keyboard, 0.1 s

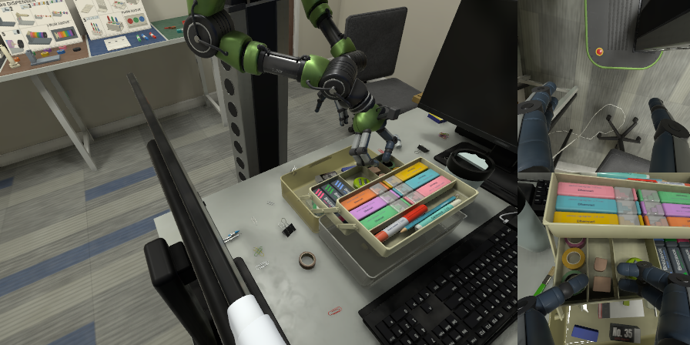R 270 454 497, 19 76 -62, -86 -18 -48, 36, tips 0 -28 129, 12 25 130, -12 25 131. L 259 595 974, 1 100 -6, -58 5 81, 126, tips 0 75 145, 12 -74 147, -12 -74 147. Base. Camera 1328, -4 68 73, 100 6 0

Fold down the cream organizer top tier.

R> a10 r16 s10 i1 e4 l1 x12 thumb 0 6 0 middle 0 -1 0
